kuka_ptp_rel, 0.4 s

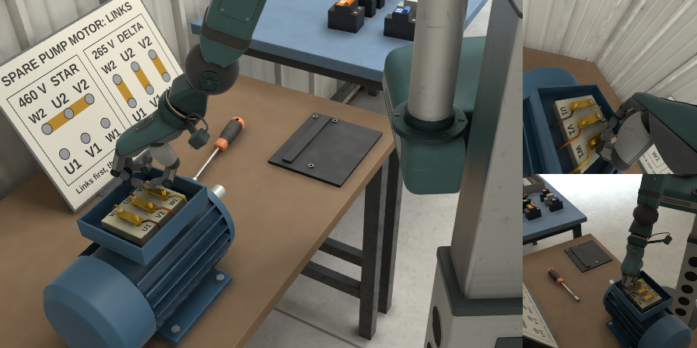R joints -89 44 111 -15 4, 57 569 204, -4 4 -100, 8 100 4, 3, tips 21 34 105, 18 60 109, 7 44 70. Torso joints 774. Base. Camera -720 336 868, 77 5 -64, 1 -100 -6

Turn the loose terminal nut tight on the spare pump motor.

PTP_REL {A1 -0.02, A2 0.04, A3 -0.06, A4 0.03, A5 0.01}
GRIP(0.0)
SET_thumb({thumb_x -8.8, thumb_y 3.6, thumb_z 0.0})
SET_index({index_x 7.3, index_y -5.7, index_z -0.4})
